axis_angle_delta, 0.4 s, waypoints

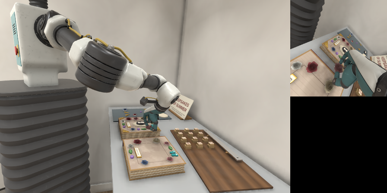R 320 -377 82, 1 0 -100, 28 96 1, 17, tips 17 24 107, 17 68 108, 6 45 63, -10 42 56, -22 41 51. Base. Camera -179 -833 398, 69 69 -23, 71 -70 5

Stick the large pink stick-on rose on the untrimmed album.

position: -3.9 -2.6 -1.3; rotation: -0.01 0.00 1.00 8.0; gripper: 0.2; thumb: 0.0 0.6 -0.2; index: 0.1 -0.7 -0.3; middle: 0.0 -0.1 0.1; ring: 0.0 0.0 0.0; little: 0.1 0.0 0.1
base: 0.0 0.0 0.0
